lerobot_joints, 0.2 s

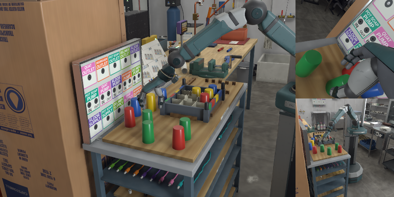R joints 52 40 86 16 0, 485 -518 153, 0 0 -100, 62 -79 0, 56, tips 15 11 124, 24 82 125, 6 82 126. Torso joints 704. Base. Camera 1413 320 689, -68 -63 -37, -66 75 -5
{"j1.pos": 52.0, "j2.pos": 40.3, "j3.pos": 86.3, "j4.pos": 16.3, "j5.pos": 0.0, "grip.pos": 59, "thumb_x.pos": 14.8, "thumb_y.pos": 10.9, "thumb_z.pos": 124.3, "index_x.pos": 23.6, "index_y.pos": 82.3, "index_z.pos": 125.3, "middle_x.pos": 6.0, "middle_y.pos": 82.3, "middle_z.pos": 125.6, "t1.pos": 703.9, "forward.pos": 0.0, "left.pos": 0.0, "turn_left.pos": 0.0}

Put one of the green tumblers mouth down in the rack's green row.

{"j1.pos": 52.0, "j2.pos": 40.1, "j3.pos": 86.5, "j4.pos": 16.1, "j5.pos": 0.0, "grip.pos": 59, "thumb_x.pos": 14.8, "thumb_y.pos": 10.6, "thumb_z.pos": 124.3, "index_x.pos": 23.6, "index_y.pos": 82.2, "index_z.pos": 125.3, "middle_x.pos": 6.0, "middle_y.pos": 82.5, "middle_z.pos": 125.7, "t1.pos": 703.9, "forward.pos": 26.2, "left.pos": -0.9, "turn_left.pos": -4.0}
